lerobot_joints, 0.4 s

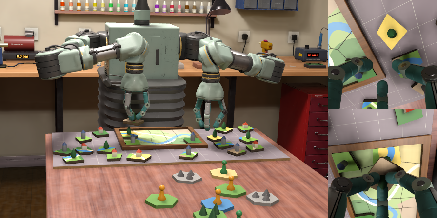R joints 86 27 -76 124 -133 128 88, 381 -83 843, 0 0 -100, -80 60 -1, 11, tips 0 -13 146, 12 7 145, -12 7 146. L joints 81 37 -72 112 -141 131 122, 456 162 826, 0 0 -100, -10 100 0, 35, tips 0 25 147, 22 -13 147, -22 -13 147. Torso joints 216. Base. Camera 2166 -373 1299, -95 21 -23, 21 98 3
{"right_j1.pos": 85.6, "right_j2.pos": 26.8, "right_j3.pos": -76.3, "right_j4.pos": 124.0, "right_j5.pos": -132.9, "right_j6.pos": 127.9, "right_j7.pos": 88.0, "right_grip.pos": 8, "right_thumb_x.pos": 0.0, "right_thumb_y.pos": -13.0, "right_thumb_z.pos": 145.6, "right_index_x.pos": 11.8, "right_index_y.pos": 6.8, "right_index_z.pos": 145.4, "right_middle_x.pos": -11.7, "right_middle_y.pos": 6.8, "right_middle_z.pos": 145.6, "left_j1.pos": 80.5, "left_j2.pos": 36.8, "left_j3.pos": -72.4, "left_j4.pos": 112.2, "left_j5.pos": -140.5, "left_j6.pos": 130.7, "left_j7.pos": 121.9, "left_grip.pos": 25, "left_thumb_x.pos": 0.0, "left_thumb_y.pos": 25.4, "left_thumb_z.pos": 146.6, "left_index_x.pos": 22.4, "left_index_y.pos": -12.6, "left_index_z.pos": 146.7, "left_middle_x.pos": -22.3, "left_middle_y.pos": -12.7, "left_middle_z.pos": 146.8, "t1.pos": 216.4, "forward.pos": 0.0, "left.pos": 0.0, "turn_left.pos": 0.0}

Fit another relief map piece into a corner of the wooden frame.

{"right_j1.pos": 87.4, "right_j2.pos": 8.3, "right_j3.pos": -78.8, "right_j4.pos": 118.5, "right_j5.pos": -131.4, "right_j6.pos": 125.6, "right_j7.pos": 81.9, "right_grip.pos": 0, "right_thumb_x.pos": 0.0, "right_thumb_y.pos": -5.0, "right_thumb_z.pos": 141.5, "right_index_x.pos": 1.7, "right_index_y.pos": 1.1, "right_index_z.pos": 140.0, "right_middle_x.pos": -1.4, "right_middle_y.pos": 0.2, "right_middle_z.pos": 139.5, "left_j1.pos": 79.5, "left_j2.pos": 47.4, "left_j3.pos": -70.4, "left_j4.pos": 114.4, "left_j5.pos": -139.2, "left_j6.pos": 130.3, "left_j7.pos": 121.7, "left_grip.pos": 25, "left_thumb_x.pos": 0.0, "left_thumb_y.pos": 25.6, "left_thumb_z.pos": 146.7, "left_index_x.pos": 22.7, "left_index_y.pos": -12.7, "left_index_z.pos": 146.8, "left_middle_x.pos": -22.5, "left_middle_y.pos": -12.7, "left_middle_z.pos": 146.9, "t1.pos": 213.2, "forward.pos": -0.1, "left.pos": 0.0, "turn_left.pos": 0.0}
